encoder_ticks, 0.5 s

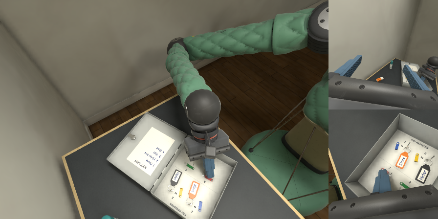R joints 50 52 -45 130 -99 80 -5, 619 -137 22, 17 52 -84, 95 -32 0, 0. L joints 47 50 -18 120 -93 47 -12, 753 225 318, 59 -81 -7, -81 -58 -13, 110. Torso joints 467. Camera 786 -56 576, -26 -51 -82, -84 53 -6
2618,2642,1536,3532,923,2958,1995,0,2587,2619,1841,3416,991,2582,1911,110,467

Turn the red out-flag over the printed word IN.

2627,2666,1572,3558,967,2953,2005,0,2586,2619,1841,3416,991,2582,1911,110,467
